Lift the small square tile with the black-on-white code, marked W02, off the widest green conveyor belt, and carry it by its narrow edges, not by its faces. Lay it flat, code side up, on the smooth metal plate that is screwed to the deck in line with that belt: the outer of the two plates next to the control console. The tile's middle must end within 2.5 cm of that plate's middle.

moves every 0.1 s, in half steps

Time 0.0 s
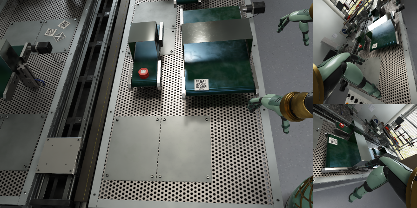C553 R585684442500600500435500576080t513490603i518589604m503590605e656632431 L547675359500600500565500424080t513510603i518411604m503411605e605623368

R504500499 L504500499
Lm500501500
Li498500500m500516499
L503498500i497500500m500537488
Li496500500m501547468
Li497500500m502535463
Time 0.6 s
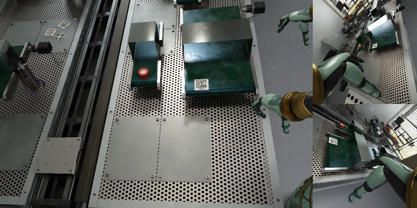C553 R585684442500600500435500576080t513490603i518589604m503590605e656632431 L547675359500600500565500424064t513510603i514411604m504456584e605623368

Lm501515473
hold
Lm500501495
Lt500499500m500500496
L489500506499502506500t500491501i499508501
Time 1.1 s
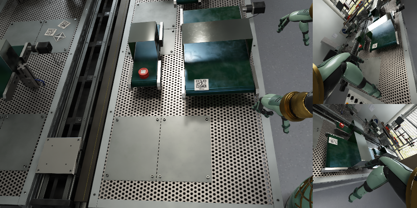C553 R585684442500600500435500576080t513490603i518589604m503590605e656632431 L547675359499600500565500424059t513509603i513412604m505463563e605623368

L466500518495506514500t500494502i500506502
L444502535494508522500t500484503i500516503m500500498
L427504550494510529500t500496501i500504501m501500500
L421506562496510531500t500487501i500513501m500500499
L423508568498510531500t501480499i501520499m500500497
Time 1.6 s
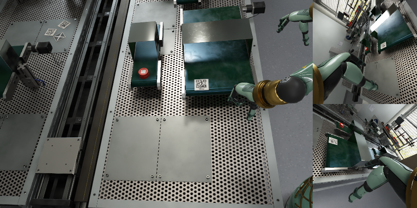C553 R584684442500600500435500576080t513490603i518589604m503590605e656632431 L528676372477597496557510419035t513494606i513428607m505463561e599626372

L428508574503510530500t501474498i502525498m500500497
L433510578506508528500t500508499i500491499m500500502
L440512583509506526500t499517499i499482499m500501503
L445516586514502525500t499521499i498479499m500500503
L449520588517500522500
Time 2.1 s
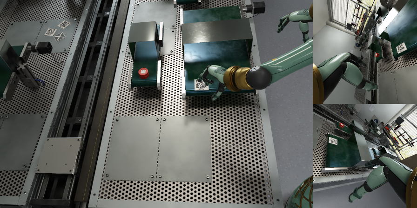C553 R585684442500600500435500576080t513490603i518589604m503590605e656632431 L509680394456590504549528417041t512498605i513423606m505464562e591634378

L454524592520498517500t500505499i500496499
L461530592525492514500
L467536590529488508500
L474540582531484502500
L483544570531480494500
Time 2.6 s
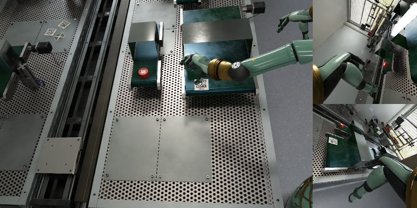C553 R584684442500600500435500576080t513490603i518589604m503590605e656632431 L498689419449584520555549432045t513501604i513421605m505463563e584646385

L490548557529478488500
L496548545525478484500
L502546536523478480500
L506546528522478479500
L510546523520480477500
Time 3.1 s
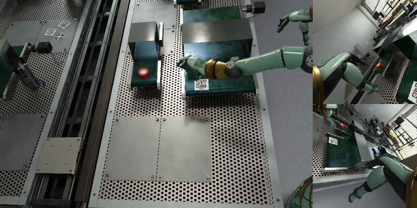C553 R585684442500600500435500576080t513490603i518589604m503590605e656632431 L497703430459587529576550458046t513501604i513421605m505463563e580656388

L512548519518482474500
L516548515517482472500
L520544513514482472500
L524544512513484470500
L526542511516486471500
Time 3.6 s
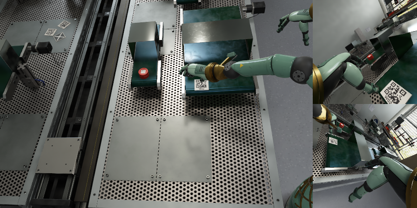C553 R584684442500600500435500576080t513490603i518589604m503590605e656632431 L501715435478590537592531478046t513501604i513421605m505463563e574661384

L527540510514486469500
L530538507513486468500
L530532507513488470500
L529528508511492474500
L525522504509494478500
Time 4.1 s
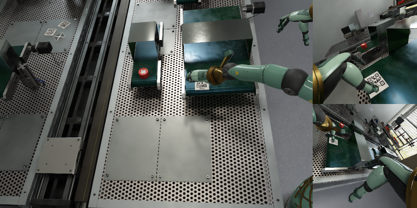C553 R584684442500600500435500576080t513490603i518589604m503590605e656632431 L507725439498589546599506492046t513501604i513421605m505463563e569667380

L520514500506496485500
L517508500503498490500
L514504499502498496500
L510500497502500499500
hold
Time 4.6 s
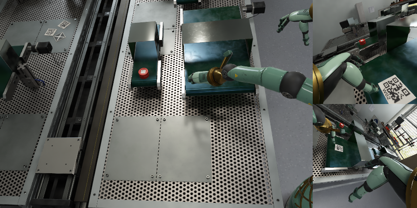C553 R585684442500600500435500576080t513490603i518589604m503590605e656632431 L508727439503587548600500493046t513501604i513421605m505463563e568669379

L508500497500500500500
hold
hold
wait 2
L522496503498502501500
L538498514496502501500
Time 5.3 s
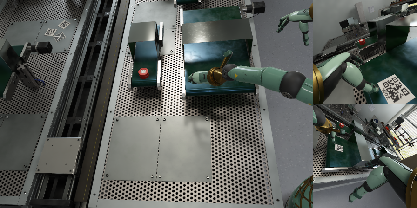C553 R584684442500600500435500576080t513490603i518589604m503590605e656632431 L509727440503588548600500493046t513501604i513421605m505463563e568668380

L552498523493502500500
L562498529494504502500
L558498527494504502500
L546500518494502499500
L529500508497502500500
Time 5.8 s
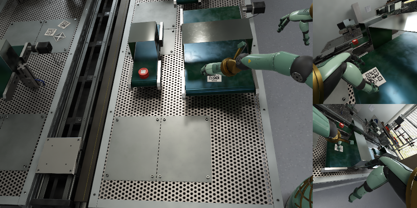C553 R585684442500600500435500576080t513490603i518589604m503590605e656632431 L522727448504590543600500491046t513501604i513421605m505463563e576663387

L516500501
hold
hold
hold
hold
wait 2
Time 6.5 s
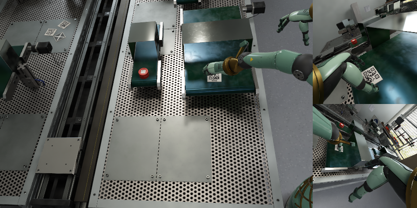C553 R585684442500600500435500576080t513490603i518589604m503590605e656632431 L523727448504590542599500490046t513501604i513421605m505463563e577662388

L509498496
L512498493
hold
hold
hold
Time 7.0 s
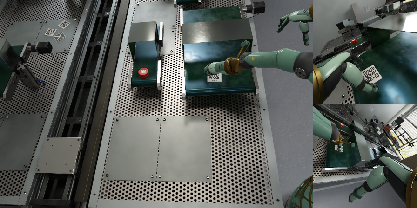C553 R585684442500600500435500576080t513490603i518589604m503590605e656632431 L524727448504590542599500490046t513501604i513421605m505463563e578661388

hold
L506502498
L504506499
L503508498
L503508498497500500500
L503506498
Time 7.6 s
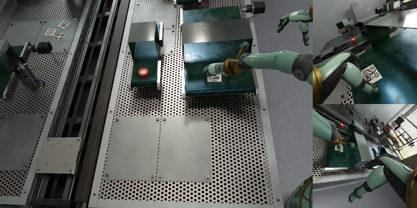C553 R585684442500600500435500576080t513490603i518589604m503590605e656632431 L523729448504591541599500490046t513501604i513421605m505463563e577663388

L504506499
L506506498
L506508498
L506508498
L508506497
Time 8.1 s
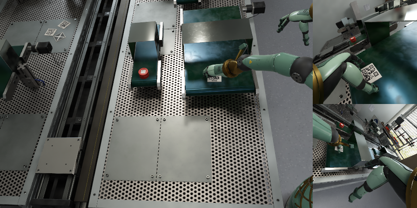C553 R585684442500600500435500576080t513490603i518589604m503590605e656632431 L523731448504591541599500490046t513501604i513421605m505463563e577666389

L506506495
L506506495
L508498497
L506498498
Lt499500500
